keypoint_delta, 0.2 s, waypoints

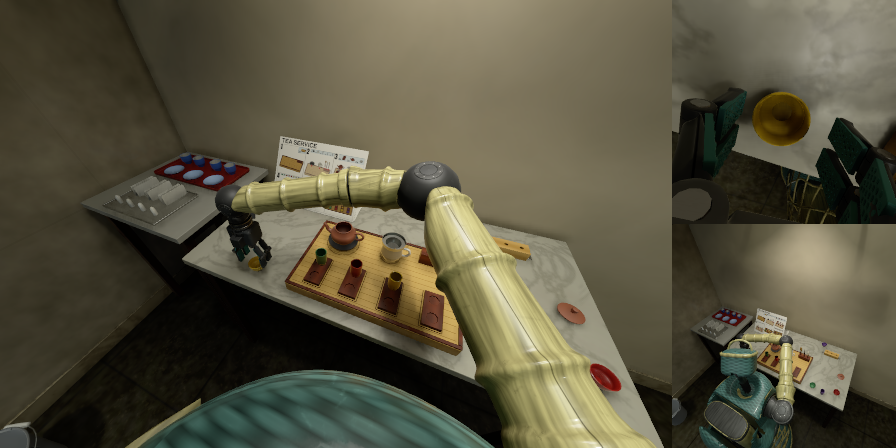R -274 587 486, 1 100 0, 95 0 -31, 74. Base. Camera 654, 0 67 74, 100 0 0

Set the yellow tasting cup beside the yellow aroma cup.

R501520500498499500498501500 B500500500
